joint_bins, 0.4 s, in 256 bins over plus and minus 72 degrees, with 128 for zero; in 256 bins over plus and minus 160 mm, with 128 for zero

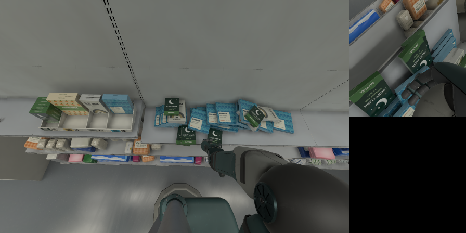R joints -81 33 135 -26 -95, 163 450 170, 67 43 -60, -74 43 -52, 36, tips 15 21 124, 21 72 125, 4 73 125. Torso joints 938. Base. Head 90 62. Camera -60 238 890, 0 47 -88, 100 0 0

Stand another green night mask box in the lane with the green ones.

132 153 123 113 66 97 128 128 128 128 128 128 128 128 128 128 128 128 128 128 128
